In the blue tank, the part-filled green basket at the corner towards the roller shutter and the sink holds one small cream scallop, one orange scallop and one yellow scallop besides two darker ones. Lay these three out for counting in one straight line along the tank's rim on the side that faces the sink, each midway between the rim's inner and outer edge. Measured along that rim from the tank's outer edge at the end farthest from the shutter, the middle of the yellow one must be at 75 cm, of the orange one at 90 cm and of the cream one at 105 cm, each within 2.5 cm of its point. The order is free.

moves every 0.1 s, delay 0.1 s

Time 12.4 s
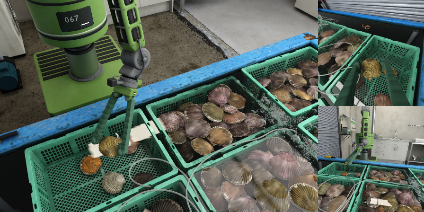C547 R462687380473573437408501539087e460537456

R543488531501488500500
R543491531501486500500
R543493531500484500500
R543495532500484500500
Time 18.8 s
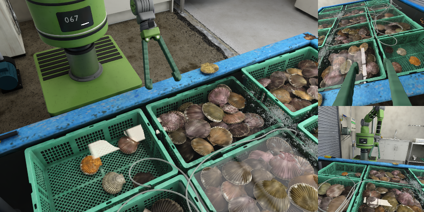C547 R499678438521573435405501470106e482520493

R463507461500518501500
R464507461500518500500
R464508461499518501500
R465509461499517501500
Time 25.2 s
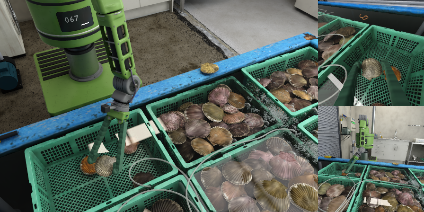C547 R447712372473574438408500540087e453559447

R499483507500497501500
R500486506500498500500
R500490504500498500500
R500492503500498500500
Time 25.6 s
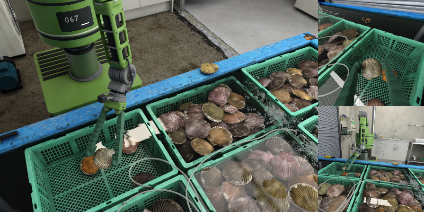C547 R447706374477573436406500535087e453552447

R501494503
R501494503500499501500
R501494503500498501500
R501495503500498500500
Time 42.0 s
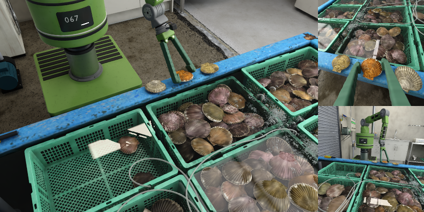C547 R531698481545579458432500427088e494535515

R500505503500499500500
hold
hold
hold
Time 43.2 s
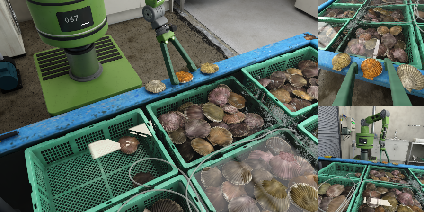C547 R531698481545579458432500427118e495537516

hold
hold
R500498500
R500494500
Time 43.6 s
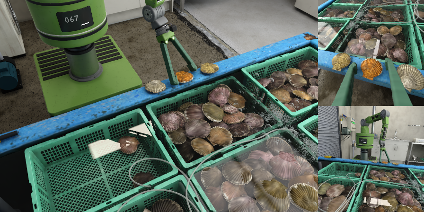C547 R531698481545579458432500427118e495536516

R500487500
R500478500
R500468501500500500522
R497460502
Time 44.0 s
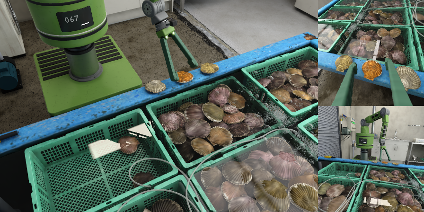C547 R531689482545579458432500427118e492527516

R496455504
R494454506
R493457506
R493463507
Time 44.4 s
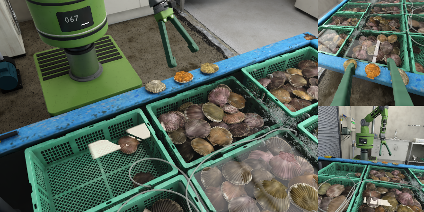C547 R528666484545579458432500427140e484507519

R493471506
R494477505
R496483504
R498489503
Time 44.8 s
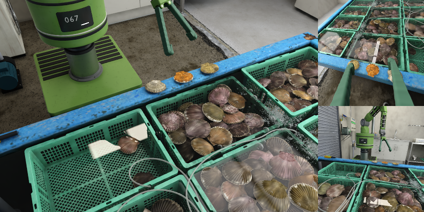C547 R525658486545579458432500427140e477496522

R499495501
hold
R500500500
hold
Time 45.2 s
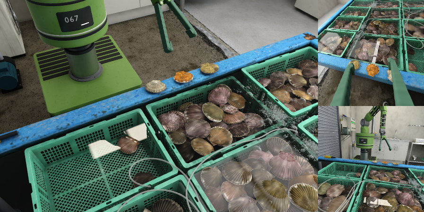C547 R525656487545579458432500427140e476495523

hold
hold
hold
hold
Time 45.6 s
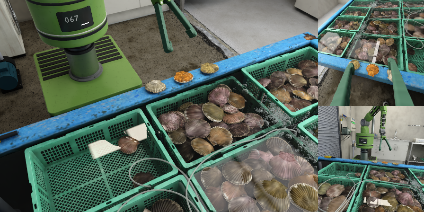C547 R525656487545579458432500427140e476495523

hold
hold
hold
hold
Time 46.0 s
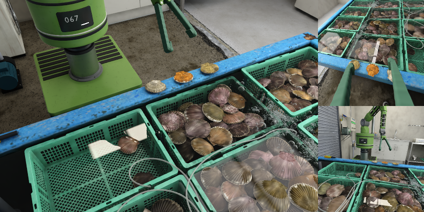C547 R525656487545579458432500427140e476495523

hold
hold
hold
hold
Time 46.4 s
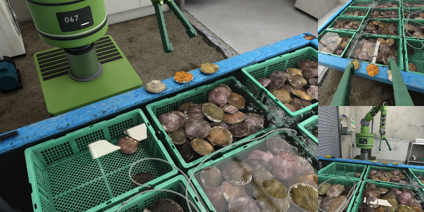C547 R525656487545579458432500427140e476495523

hold
hold
hold
hold
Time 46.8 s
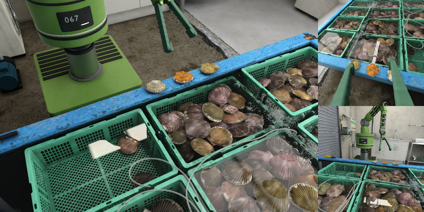C547 R525656487545579458432500427140e476495523

done
